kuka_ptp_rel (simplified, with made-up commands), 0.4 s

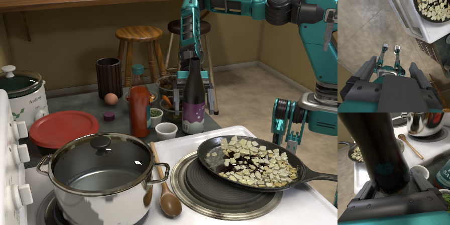R joints 56 96 -83 116 -72 6 -28, 458 -371 64, 79 37 -50, 43 -90 0, 88. L joints 112 14 -79 99 -66 102 -90, 347 -6 262, 0 0 -100, 0 -100 0, 94. Torso joints 227. Camera 1327 -65 544, -81 -36 -47, -41 91 0

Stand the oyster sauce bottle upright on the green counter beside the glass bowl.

R: PTP_REL {A1 3.53, A2 2.08, A3 -2.93, A4 1.17, A5 6.28, A6 0.90, A7 -6.26}
R: GRIP(88.3)
